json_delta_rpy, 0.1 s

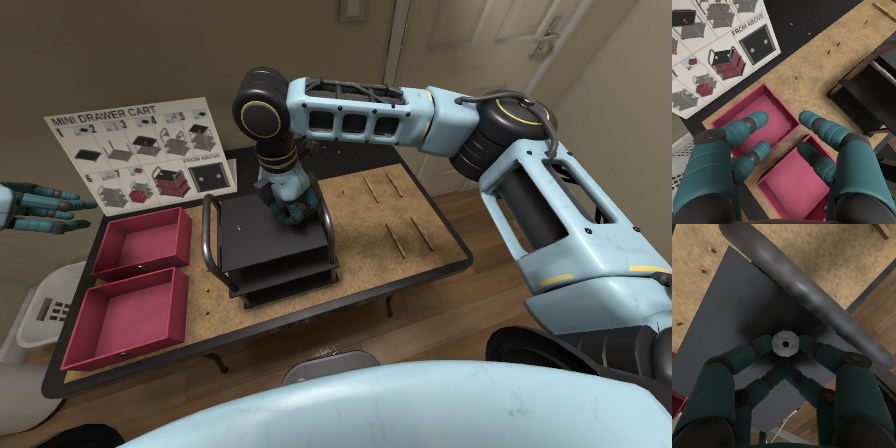R 419 21 235, 0 0 -100, -71 -70 0, 21, tips 18 -17 131, 19 20 130, -19 5 130, -19 -5 130. L 469 409 278, 47 -33 -82, -58 -82 0, 30, tips 19 22 131, 19 -24 131, -19 -23 131, -19 22 131. Base. Camera 124 -12 600, 57 -11 -82, -19 -98 0

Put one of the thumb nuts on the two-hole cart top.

{"right": {"position": {"x": -0.5, "y": 0.8, "z": -1.2}, "grip": 0.05}}
